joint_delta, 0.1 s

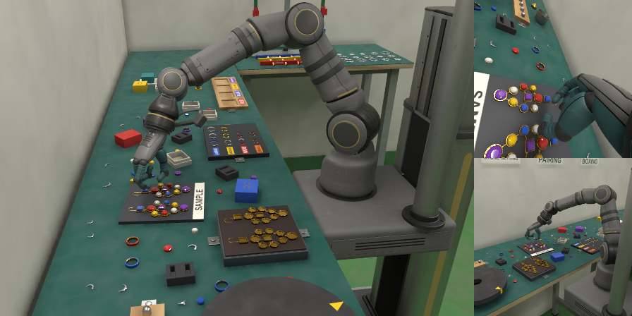R joints 40 28 49 98 11 39 -51, 524 97 48, -6 5 -100, 68 73 -1, 11, tips 15 23 90, 15 56 92, 6 36 63. Torso joints 395. Base. Camera 447 901 504, -11 -89 -45, -99 12 0

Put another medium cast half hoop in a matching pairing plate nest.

R326590463366417530543499t500500500i500499499m500500500
